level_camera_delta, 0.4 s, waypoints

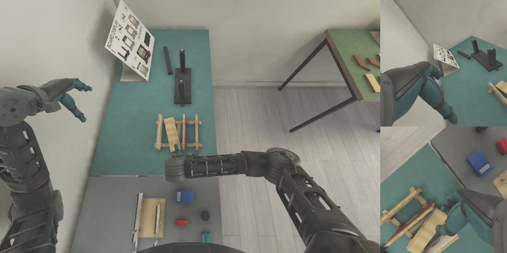R -64 692 149, -21 55 81, 14 83 -54, 38, tips 15 20 124, 21 73 125, 4 73 126, -12 74 122. L -359 420 253, 5 100 6, 10 5 -99, 96, tips 15 12 123, 21 -106 124, 4 -106 125, -13 -107 122. Base. Camera 790, 0 93 37, 100 0 0

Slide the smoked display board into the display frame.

R500545502500499500500t500500500i499500500m500500500r500500500 L500500500 B500500500
